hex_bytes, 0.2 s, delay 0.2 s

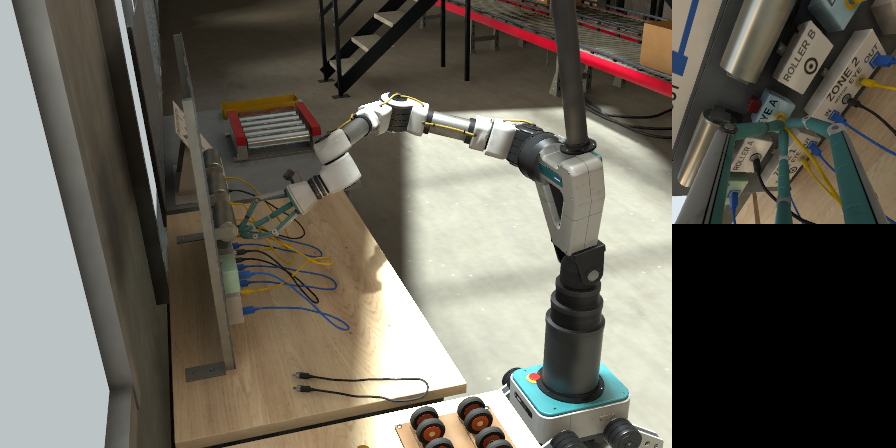R -286 775 1623, -89 40 -21, 39 92 9, 3, tips 0 -5 198, 8 4 200, -9 5 199. Base. Camera 986, -3 43 90, 100 7 0

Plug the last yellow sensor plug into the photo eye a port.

8027FC805800800800FFF8008008007F37FA7F1800800800800800800
